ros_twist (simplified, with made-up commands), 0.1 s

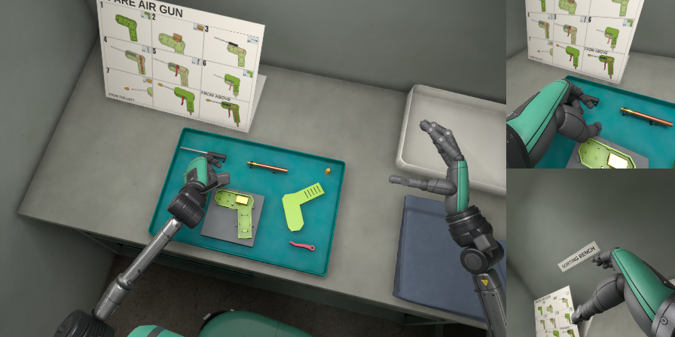R 558 -100 361, 26 96 -11, 90 -20 38, 96, tips 15 -12 123, 21 106 124, 4 106 125, -13 107 122, -28 104 102. L 499 284 75, 39 -38 -84, -70 -72 0, 17, tips 15 -24 124, 15 -69 125, 7 -44 74, -10 -40 66, -21 -39 60. Camera 159 75 1087, 35 12 -93, 33 -94 0

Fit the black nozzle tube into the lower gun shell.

right_twist: {linear: {x: 0.000, y: 0.000, z: 0.000}, angular: {x: 0.00, y: 0.00, z: 0.00}}
right_gripper: {position: 0.096}
right_thumb: {thumb_x: 0.000, thumb_y: 0.000, thumb_z: 0.000}
right_index: {index_x: 0.000, index_y: 0.000, index_z: 0.000}
right_middle: {middle_x: 0.000, middle_y: 0.000, middle_z: 0.000}
right_ring: {ring_x: 0.000, ring_y: 0.000, ring_z: 0.000}
right_little: {little_x: 0.000, little_y: 0.000, little_z: 0.000}
left_twist: {linear: {x: 0.030, y: 0.063, z: 0.003}, angular: {x: -0.03, y: 0.01, z: -0.74}}
left_gripper: {position: 0.017}
left_thumb: {thumb_x: 0.000, thumb_y: 0.000, thumb_z: 0.000}
left_index: {index_x: 0.000, index_y: 0.000, index_z: 0.000}
left_middle: {middle_x: 0.000, middle_y: 0.000, middle_z: 0.000}
left_ring: {ring_x: 0.000, ring_y: 0.000, ring_z: 0.000}
left_little: {little_x: 0.000, little_y: 0.000, little_z: 0.000}
